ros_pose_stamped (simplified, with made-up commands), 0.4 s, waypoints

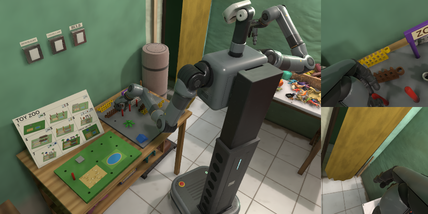R 359 -451 485, 0 -1 -100, 92 -39 0, 96, tips 17 -13 122, 29 106 123, 6 107 125, -18 107 121. L 526 417 74, 0 0 -100, -68 -73 0, 16, tips 17 -32 123, 25 -65 124, 6 -64 124, -13 -40 65. Base. Camera -659 782 1107, 67 -38 -64, -47 -88 3
right_pose: {position: {x: 0.3595, y: -0.4509, z: 0.4853}, orientation: {x: 0.833, y: 0.553, z: -0.002, w: 0.003}}
right_gripper: {position: 0.0960}
right_thumb: {thumb_x: 0.0169, thumb_y: -0.0127, thumb_z: 0.1219}
right_index: {index_x: 0.0291, index_y: 0.1060, index_z: 0.1235}
right_middle: {middle_x: 0.0056, middle_y: 0.1070, middle_z: 0.1246}
right_ring: {ring_x: -0.0180, ring_y: 0.1068, ring_z: 0.1211}
left_pose: {position: {x: 0.5258, y: 0.4166, z: 0.0740}, orientation: {x: -0.931, y: 0.366, z: 0.002, w: 0.000}}
left_gripper: {position: 0.0159}
left_thumb: {thumb_x: 0.0173, thumb_y: -0.0318, thumb_z: 0.1227}
left_index: {index_x: 0.0251, index_y: -0.0646, index_z: 0.1240}
left_middle: {middle_x: 0.0056, middle_y: -0.0638, middle_z: 0.1237}
left_ring: {ring_x: -0.0131, ring_y: -0.0402, ring_z: 0.0654}
base: {forward: 0.0000, left: 0.0000, turn_left: 0.000}

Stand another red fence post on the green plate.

right_pose: {position: {x: 0.3599, y: -0.4513, z: 0.4857}, orientation: {x: 0.833, y: 0.553, z: -0.002, w: 0.003}}
right_thumb: {thumb_x: 0.0168, thumb_y: -0.0127, thumb_z: 0.1219}
left_pose: {position: {x: 0.5258, y: 0.4166, z: 0.0720}, orientation: {x: -0.932, y: 0.362, z: 0.003, w: 0.006}}
left_gripper: {position: 0.0193}
left_thumb: {thumb_x: 0.0168, thumb_y: -0.0296, thumb_z: 0.1238}
left_index: {index_x: 0.0246, index_y: -0.0624, index_z: 0.1250}
left_middle: {middle_x: 0.0056, middle_y: -0.0627, middle_z: 0.1248}
left_ring: {ring_x: -0.0131, ring_y: -0.0402, ring_z: 0.0671}
